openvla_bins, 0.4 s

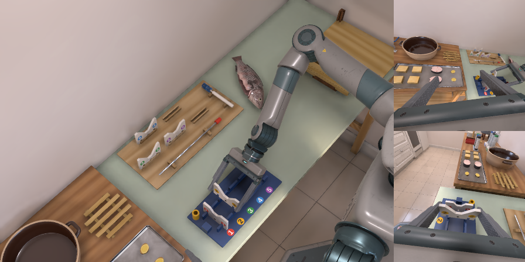R 95 227 1633, -48 83 27, -74 -55 39, 109. L -64 391 1309, -38 -25 89, 64 -76 6, 128. Base. Camera 1619, -3 -55 -84

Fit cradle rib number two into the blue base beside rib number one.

129 145 154 128 128 128 197 128 128 128 128 128 128 255 128 128 128
